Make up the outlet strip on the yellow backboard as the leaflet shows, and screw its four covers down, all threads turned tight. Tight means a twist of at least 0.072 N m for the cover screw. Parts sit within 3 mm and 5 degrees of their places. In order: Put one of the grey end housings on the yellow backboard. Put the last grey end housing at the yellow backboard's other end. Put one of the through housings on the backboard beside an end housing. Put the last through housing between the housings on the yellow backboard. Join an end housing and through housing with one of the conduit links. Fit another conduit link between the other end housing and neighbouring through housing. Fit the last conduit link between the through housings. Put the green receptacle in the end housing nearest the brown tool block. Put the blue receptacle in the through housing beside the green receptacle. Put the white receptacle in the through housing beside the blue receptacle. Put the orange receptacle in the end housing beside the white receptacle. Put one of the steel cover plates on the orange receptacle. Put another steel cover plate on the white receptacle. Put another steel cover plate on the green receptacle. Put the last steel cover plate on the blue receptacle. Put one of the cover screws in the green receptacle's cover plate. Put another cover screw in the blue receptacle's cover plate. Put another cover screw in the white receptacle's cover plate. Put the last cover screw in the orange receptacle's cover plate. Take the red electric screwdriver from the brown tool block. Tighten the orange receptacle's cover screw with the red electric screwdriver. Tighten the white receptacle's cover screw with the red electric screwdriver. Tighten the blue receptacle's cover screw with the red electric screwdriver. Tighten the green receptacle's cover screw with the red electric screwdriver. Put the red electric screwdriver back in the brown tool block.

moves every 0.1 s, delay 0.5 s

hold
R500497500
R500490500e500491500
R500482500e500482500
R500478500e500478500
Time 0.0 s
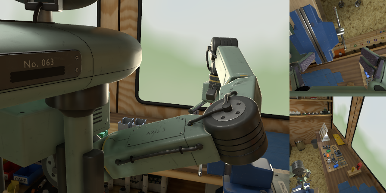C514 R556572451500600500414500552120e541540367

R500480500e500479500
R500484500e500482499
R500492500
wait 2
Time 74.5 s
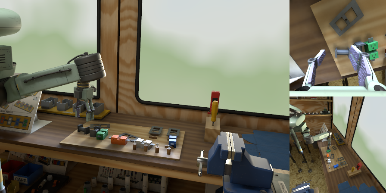C514 R428609582500600500585500447072e453535495

R501500485
R501500483500501500500
R501500485
R501500491
R500500496
hold
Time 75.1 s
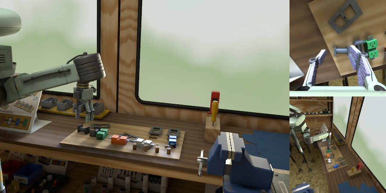C514 R428609578500600500584500447062e452534492

hold
hold
hold
hold
hold
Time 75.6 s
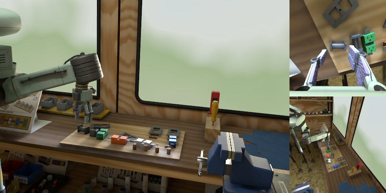C514 R429609574500600500584500446063e451534487

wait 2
R500505499
R501510499
R501513499
R500514499499500499500
R500512500
R499509500
R500505500
hold
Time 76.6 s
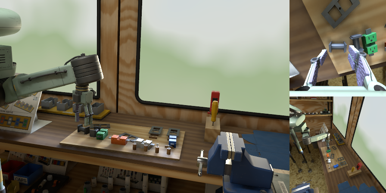C514 R429612573500600500584501446063e452536487

hold
R500500500500500500485
hold
hold
hold
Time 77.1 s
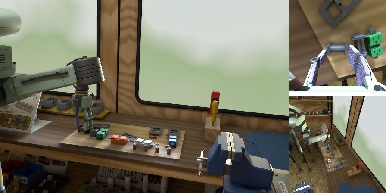C514 R429617573501600499584499446063e453537488

hold
hold
hold
hold
hold
hold
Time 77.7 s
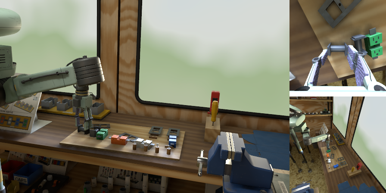C514 R429617573501600499584499446057e453537488

R500493500
R500486500
R500477500
R500473500
R500478500
R500486500
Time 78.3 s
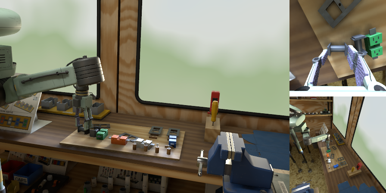C514 R429616573500600499584499446056e452536488

R500494500
hold
hold
R496500507500499500500
R490499515
